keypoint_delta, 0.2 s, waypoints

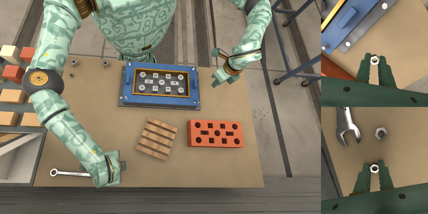R -109 678 -34, 0 100 0, -15 0 99, 16. L 311 574 313, 0 100 0, 84 0 54, 16. Base. Camera 691, 10 94 32, 99 -10 0

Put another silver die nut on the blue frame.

R500499500498501516503501484 L500500500486499492513499509 B500500500
